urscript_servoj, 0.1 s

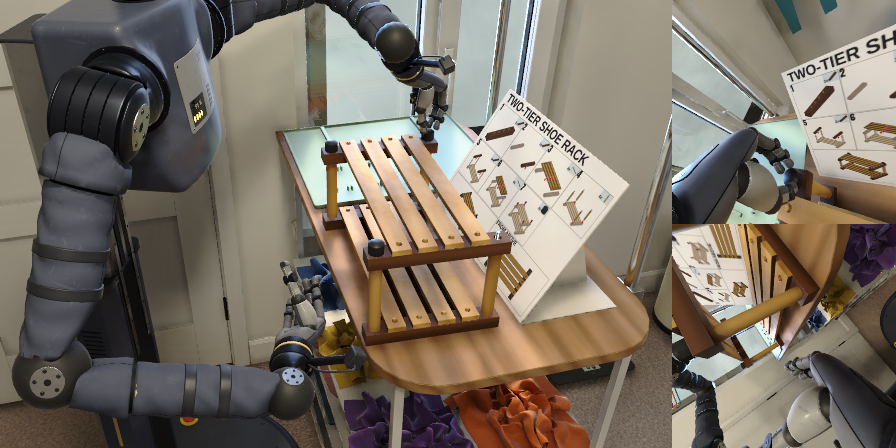R joints -14 31 -14 99 119 -79 55, 291 -99 128, -30 77 56, 24 63 -74, 96, tips 15 -12 123, 21 106 124, 4 106 125, -13 107 122, -28 104 102. L joints 90 60 -99 121 52 -99 118, 492 320 217, 2 -1 -100, -55 -83 0, 17, tips 15 -31 124, 24 -63 125, 6 -63 125, -10 -41 66, -21 -39 60. Torso joints 818. Base. Camera 461 -967 806, -10 83 -55, 99 12 -1
servoj([-0.2401, 0.5496, -0.2430, 1.7199, 2.0856, -1.3779, 0.9530]) # right
rq_move(0) # right
set_thumb([0.015, -0.012, 0.123]) # right
set_index([0.021, 0.106, 0.124]) # right
set_middle([0.004, 0.106, 0.125]) # right
set_ring([-0.013, 0.107, 0.122]) # right
set_little([-0.028, 0.104, 0.102]) # right
servoj([1.5739, 1.0496, -1.7325, 2.1078, 0.9099, -1.7239, 2.0525]) # left
rq_move(209) # left
set_thumb([0.015, -0.031, 0.124]) # left
set_index([0.024, -0.063, 0.125]) # left
set_middle([0.006, -0.063, 0.125]) # left
set_ring([-0.010, -0.041, 0.066]) # left
set_little([-0.021, -0.039, 0.060]) # left
set_torso([0.818])
set_base([0.000, 0.000, 0.0000])

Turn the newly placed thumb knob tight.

servoj([-0.2427, 0.5502, -0.2430, 1.7247, 2.0840, -1.3753, 0.9540]) # right
servoj([1.5462, 0.9502, -1.7010, 2.0024, 1.0189, -1.8899, 2.2954]) # left
rq_move(210) # left
